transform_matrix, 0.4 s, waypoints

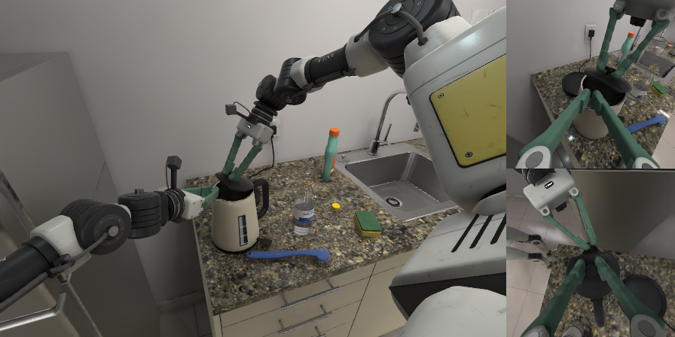R 653 -393 250, 4 58 -81, 100 -6 0, 19. L 658 -327 214, 39 -82 -41, -91 -42 -1, 4. Camera 149 -55 636, 66 -54 -52, -64 -77 0
right matrix: 0.048 0.998 0.035 0.653 0.811 -0.060 0.583 -0.393 0.584 0.001 -0.812 0.250; gripper: 0.019
left matrix: 0.164 -0.906 0.391 0.658 -0.380 -0.424 -0.822 -0.327 0.910 -0.014 -0.414 0.214; gripper: 0.004

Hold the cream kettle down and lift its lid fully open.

right matrix: 0.049 0.998 0.035 0.655 0.781 -0.061 0.622 -0.406 0.623 -0.003 -0.783 0.262; gripper: 0.032
left matrix: 0.192 -0.905 0.378 0.659 -0.407 -0.424 -0.809 -0.326 0.893 0.001 -0.450 0.190; gripper: 0.007
